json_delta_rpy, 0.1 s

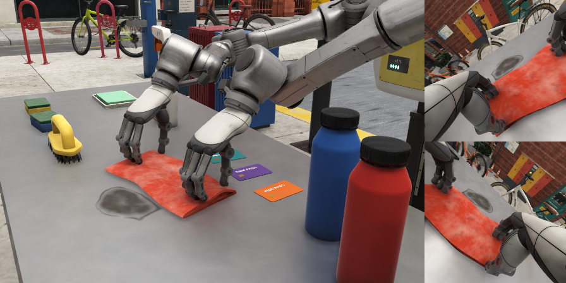R 794 -155 23, 0 0 -100, 96 29 1, 57, tips 13 15 134, 25 88 135, 6 88 135, -11 87 131. L 758 50 24, 0 0 -100, -97 -22 0, 56, tips 13 -15 134, 25 -87 136, 6 -87 135, -11 -87 131. Camera 1106 668 374, -47 -81 -35, -87 50 0

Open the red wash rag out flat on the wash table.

{"right": {"position": {"x": 0.4, "y": 0.1, "z": -0.1}, "grip": 0.46, "thumb": {"thumb_x": 0.2, "thumb_y": 1.4, "thumb_z": 0.0}, "index": {"index_x": 0.0, "index_y": -1.1, "index_z": 0.0}, "middle": {"middle_x": 0.0, "middle_y": -1.2, "middle_z": 0.0}, "ring": {"ring_x": 0.0, "ring_y": -2.2, "ring_z": 0.0}}, "left": {"position": {"x": 0.9, "y": 0.2, "z": 0.8}, "grip": 0.46, "index": {"index_x": 0.0, "index_y": 1.4, "index_z": 0.0}, "middle": {"middle_x": 0.0, "middle_y": 1.5, "middle_z": 0.0}, "ring": {"ring_x": 0.0, "ring_y": 2.2, "ring_z": 0.0}}}
